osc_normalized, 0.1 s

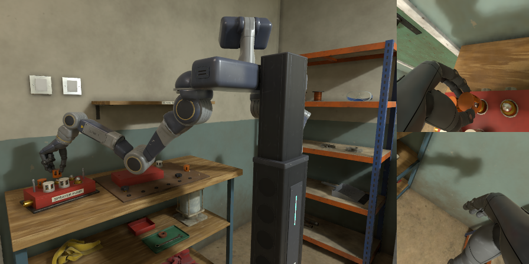R 231 -662 114, 0 0 -100, 100 0 0, 96, tips 15 -12 123, 21 106 124, 4 106 125, -13 107 122, -28 104 102. L 602 513 118, 0 0 -100, -76 -65 0, 25, tips 15 -26 124, 23 -67 125, 6 -67 125, -10 -42 56, -22 -42 51. Base. Camera -487 698 398, 74 -66 -13, -67 -74 0

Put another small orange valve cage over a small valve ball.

[0.000, 0.000, 0.000, 0.000, 0.000, 0.000, -1.00, 0.000, 0.000, 0.000, 0.000, 0.000, 0.000, 0.000, 0.000, 0.000, 0.000, 0.000, 0.000, 0.000, 0.000, 0.000, 0.004, -0.003, -0.034, 0.000, 0.000, 0.000, 0.77, 0.000, 0.000, 0.000, 0.000, 0.000, 0.000, 0.000, 0.000, 0.000, 0.000, 0.000, 0.000, 0.000, 0.000, 0.000, 0.000, 0.000, 0.000]
